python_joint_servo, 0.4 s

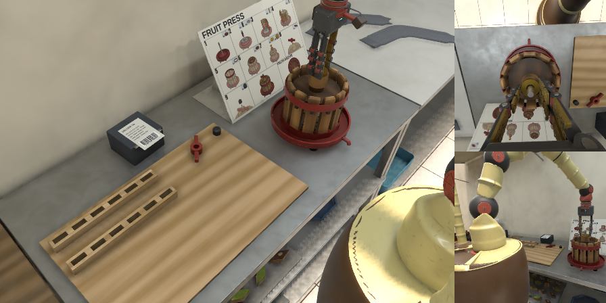R joints 28 22 30 81 0 46 -36, 578 -291 227, -1 0 -100, -14 99 0, 42. Torso joints 343. Base. Camera -13 509 884, 54 -43 -72, -61 -79 1
arm.servo_j([0.490, 0.392, 0.527, 1.415, -0.001, 0.809, -0.629])
arm.gripper.move(0.042)
torso.move(0.343)
base.move(0.000, 0.000, 0.000)

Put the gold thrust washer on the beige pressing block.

arm.servo_j([0.491, 0.392, 0.527, 1.415, -0.001, 0.810, -0.629])
arm.gripper.move(0.058)
